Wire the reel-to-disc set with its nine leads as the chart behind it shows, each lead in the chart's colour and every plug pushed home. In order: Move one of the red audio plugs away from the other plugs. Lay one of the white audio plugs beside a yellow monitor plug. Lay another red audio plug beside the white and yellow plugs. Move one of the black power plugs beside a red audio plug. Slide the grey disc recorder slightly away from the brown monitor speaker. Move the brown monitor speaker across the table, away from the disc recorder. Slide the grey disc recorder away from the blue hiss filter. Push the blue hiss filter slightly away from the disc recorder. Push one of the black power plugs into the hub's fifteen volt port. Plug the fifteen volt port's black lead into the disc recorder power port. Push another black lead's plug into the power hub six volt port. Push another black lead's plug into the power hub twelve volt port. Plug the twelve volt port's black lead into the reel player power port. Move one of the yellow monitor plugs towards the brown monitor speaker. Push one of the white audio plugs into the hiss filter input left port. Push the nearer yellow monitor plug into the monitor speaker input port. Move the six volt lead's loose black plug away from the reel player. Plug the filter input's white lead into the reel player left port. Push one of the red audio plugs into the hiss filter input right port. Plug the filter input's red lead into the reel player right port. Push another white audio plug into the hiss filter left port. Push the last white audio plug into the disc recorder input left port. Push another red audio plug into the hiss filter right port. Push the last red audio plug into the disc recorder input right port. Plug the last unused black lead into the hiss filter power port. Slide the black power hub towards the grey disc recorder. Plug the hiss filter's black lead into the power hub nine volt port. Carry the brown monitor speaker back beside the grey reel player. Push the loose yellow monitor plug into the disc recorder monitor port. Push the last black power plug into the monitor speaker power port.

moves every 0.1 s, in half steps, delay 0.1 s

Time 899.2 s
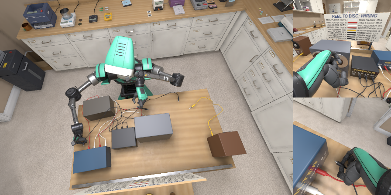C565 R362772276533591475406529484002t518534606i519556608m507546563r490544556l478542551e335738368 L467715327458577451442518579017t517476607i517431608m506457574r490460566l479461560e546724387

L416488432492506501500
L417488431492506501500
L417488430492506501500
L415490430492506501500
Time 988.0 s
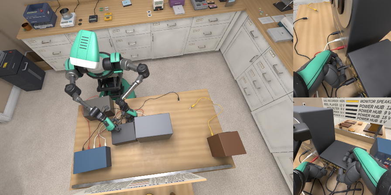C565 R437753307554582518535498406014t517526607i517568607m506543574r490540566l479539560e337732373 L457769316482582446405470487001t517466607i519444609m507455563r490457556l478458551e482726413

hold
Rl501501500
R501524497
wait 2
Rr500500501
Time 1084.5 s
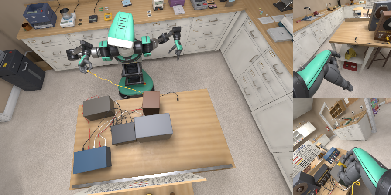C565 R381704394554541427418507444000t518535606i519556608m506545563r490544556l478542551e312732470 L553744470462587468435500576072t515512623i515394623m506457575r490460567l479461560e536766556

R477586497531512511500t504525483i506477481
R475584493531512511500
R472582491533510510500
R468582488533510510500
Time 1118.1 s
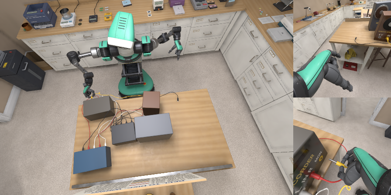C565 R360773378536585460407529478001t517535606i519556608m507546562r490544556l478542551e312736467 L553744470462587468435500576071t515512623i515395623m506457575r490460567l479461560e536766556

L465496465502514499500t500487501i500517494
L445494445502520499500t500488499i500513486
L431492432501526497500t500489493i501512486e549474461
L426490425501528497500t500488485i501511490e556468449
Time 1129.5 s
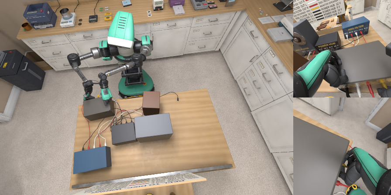C565 R365772363533592479406530484000t515536605i518557609m507546562r490544556l478542551e325725447 L402745352469594484456501590008t520469603i519437604m506456572r491459564l479461558e469720437

hold
hold
R506500493500494500500t504517490i504482488 L500516491i499496503r500500501l500500501
R503500501500490500500t501505497i501494497 L500506491i499495503m500500501
R502500504t500499500i500501500 L506490493t498505503i499494503r499500502l500500501
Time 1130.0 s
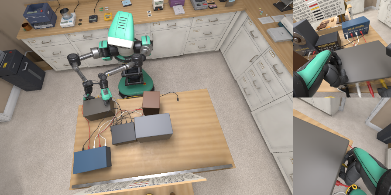C565 R365772363534592479406530481000t515536605i518557609m507546562r490544556l478542551e324725448 L402745352469594484456500590010t519471604i518436605m506456573r491459564l479461558e468720437

R503500503t499498500 L513476501500498500500t498504502i499494502m500500502l500500501
R503494507501498502500t499498500i500501500 L538472516499492503500i499497501r500500501
R502488514t500497500i500501500 L560482533499486503500
R499478527t500494500i499506499m500499502r500499502l500499501 L584498542499480503500e611480489
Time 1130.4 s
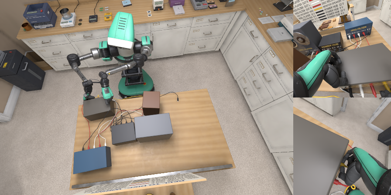C565 R365771364534592480407530480004t514534605i518560609m507546562r490544556l478542551e324725448 L407741353469594483452500588017t517475606i517431607m506456574r490460566l479461559e472718437

R493470538500498500500t501492501i499509498m500499506r500499503l500498504 L593508549499478503500e614482496
R480468555497492503500t502494501r500498506l500499503 L599512551499478503500e613490503
R471470569495484504500i500503500m500500506r500499503l501499505 L597512551499478503500e603494510
R462472582492478506500i500499500m500500505r500497504 L598514549501478502500e596500515
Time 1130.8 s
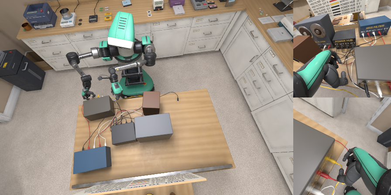C565 R361765375533592480408527474016t516526606i517569608m507545568r490542561l478540555e317728458 L428742364470592475438501578017t517475606i517430608m506456575r490460566l479461559e501714436

R458470588492474506500t501500500m500499505r500499504l500500503 L598514549501476502500e589502520
R457470591490474507500r500499504l500500502 L599518542501476502500e586502526
R455472592490474507500m499499502l500500502 L600522535499476503500
R455472592490472507500r500500502e481574596 L603526527501474502500
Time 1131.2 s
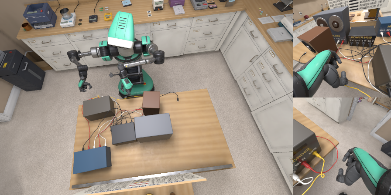C565 R353759391533592479412522457015t517526606i517568608m507544573r490540565l478540558e310737473 L446745372472591470427500568017t517475606i517430608m506456575r490460566l479461559e515714440

R455472592490472507500m500500501e493562599 L604526522500474500500
R454472594489472505500l501499501e504556608 L603526520500474500500
R454472594489472505500e514558601 L603530520500472500500
R455470592488470503500e524554599 L602528519499472503500
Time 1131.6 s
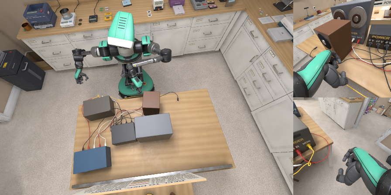C565 R343752413534591477423513437015t517526606i517568608m506543574r490540566l479539560e309755499 L470751377478590463414500552017t517475606i517430608m506456575r490460566l479461559e533718448

R455472592490470502500e530550598 L602528519499474503500
R456468594489470500500e536540593 L602524519498474501500
R456470594487472501500e542536586 L600528519500474500500
R456470589487472501500 L601526517498474501500
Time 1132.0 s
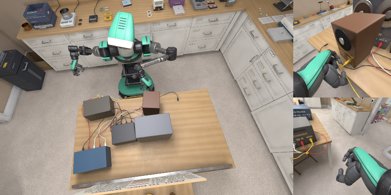C565 R335746429538590477436507423015t517526606i517568608m506543574r490540566l479539560e314762514 L489756381483589459407499537017t517475606i517430608m506456575r490460566l479461559e543722455

R458474584489474500500 L601526512498476501500
R468480566493478499500 L602524503498480501500
R480486544495484498500 L601524495500484500500
R489492520 L603522490499486498500e532518547
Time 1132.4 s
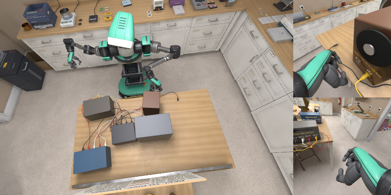C565 R328741445542588477450501413015t517526606i517568608m506543574r490540566l479539560e321769524 L511761382488589455402498522017t517475606i517430608m506456575r490460566l479461559e552728466

L604520487499488498500e527516547
L604518487498488501500e524518544
L604520487498488501500e519518538
L602522488497488499500
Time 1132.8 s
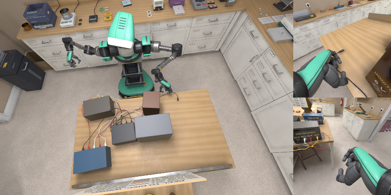C565 R327741446543588477452500412015t517526606i517568608m506543574r490540566l479539560e322770524 L535767380493589454401498512017t517475606i517430608m506456575r490460566l479461559e559733477

L600520489497488499500
L590522487498490501500
L576524484498490501500
L548524485
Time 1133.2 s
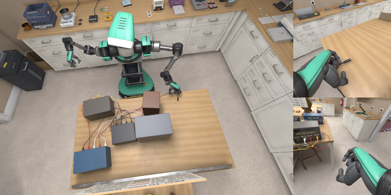C565 R327741446543588477452501412015t517526606i517568608m506543574r490540566l479539560e322770524 L553771378495588453400498505017t517475606i517430608m506456575r490460566l479461559e561735481

L524520490
hold
hold
hold
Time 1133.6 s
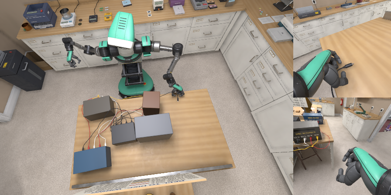C565 R327741446543588477452501412015t517526606i517568608m506543574r490540566l479539560e322770524 L558774376497588453400498504017t517475606i517430608m506456575r490460566l479461559e561737481

L500500500
R501500502
R499498503
L499500498
hold
L500500500
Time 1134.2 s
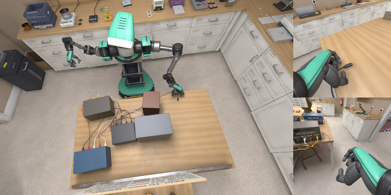C565 R327741446543588477452501412015t517526606i517568608m506543574r490540566l479539560e322770524 L558774376497588452400498503017t517475606i517430608m506456575r490460566l479461559e561737481

hold
L500500500
L502502495
L505504487497498499500
L507508482496498500500
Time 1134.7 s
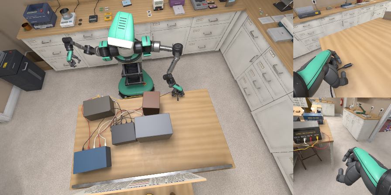C565 R327741446543588477452501412015t517526606i517568608m506543574r490540566l479539560e322770524 L558775374497588452400498503017t517475606i517430608m506456575r490460566l479461559e561737480

L506514480
L506518484498498501500
L504520489
L502516495
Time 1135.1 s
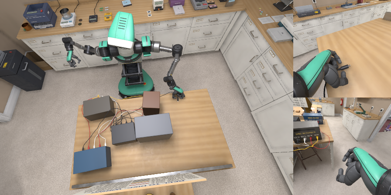C565 R327741446543588477452501412015t517526606i517568608m506543574r490540566l479539560e322770524 L560778371498587450400498502017t517475606i517430608m506456575r490460566l479461559e560737478

L499510498e498496496
Le499496498
hold
hold
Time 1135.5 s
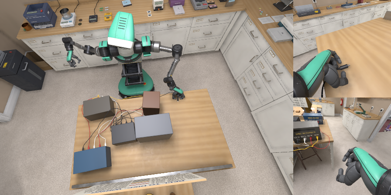C565 R327741447543588477452501412015t517526606i517568608m506543574r490540566l479539560e322770524 L560779371498587450400499502017t517475606i517430607m506456575r490460566l479461559e560737477

hold
L500500500t500497500i500502500
L500498500t501495500i501504500
Li501504500
Li500504500
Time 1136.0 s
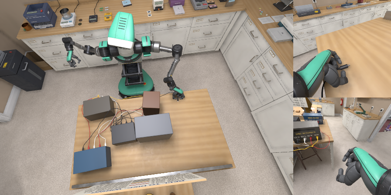C565 R327741446543588477452501412015t517526606i517568608m506543574r490540566l479539560e322770524 L560779371498587450400498502012t517472606i518433607m506456575r490460566l479461559e560737477

Li500504500
L500498500t500499500i500504500
Lt500498500i501504500
L500498500t500497500i501504500
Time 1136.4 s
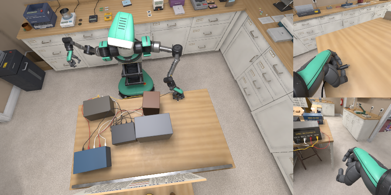C565 R327741446543588477452501412015t517526606i517568608m506543574r490540566l479539560e322770524 L560779371498587450400498502007t518469606i518438607m506456575r490460566l479461559e560737477

L500490500t500497500i501504500
L498482501t500497500i500504500
L489474505t500497500i500504500
L477468512499502503500t500497500i500504500
